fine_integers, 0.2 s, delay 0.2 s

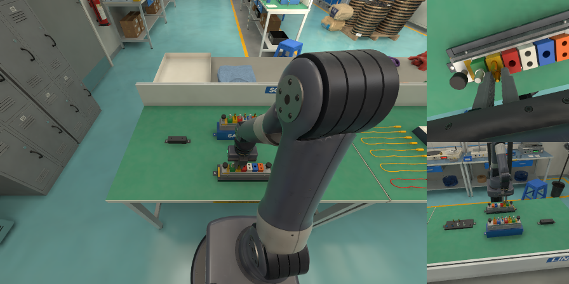R 375 42 93, 0 0 -100, 0 -100 0, 13. Base. Head 0 52. Camera 16 154 713, 62 0 -78, 0 -100 0
37453,4159,9257,-31414,10,57,1335,0,0,0,11,9002

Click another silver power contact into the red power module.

38000,3076,13276,-31417,10,42,2535,-13,0,0,15,8996
